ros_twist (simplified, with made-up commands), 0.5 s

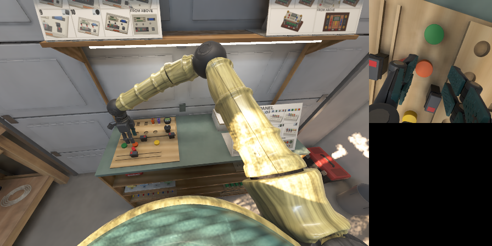R 674 230 919, -1 -1 -100, 100 -7 -1, 51. Base. Head -10 44. Camera 132 -15 1519, 71 -12 -69, -17 -98 0

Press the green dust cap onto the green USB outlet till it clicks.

twist: {linear: {x: -0.020, y: 0.104, z: -0.038}, angular: {x: 0.01, y: 0.00, z: 0.00}}
gripper: {position: 0.051}
cmd_vel: {linear: {x: 0.000, y: 0.000}, angular: {z: 0.000}}
head: {pan: 0.00, tilt: 0.00}
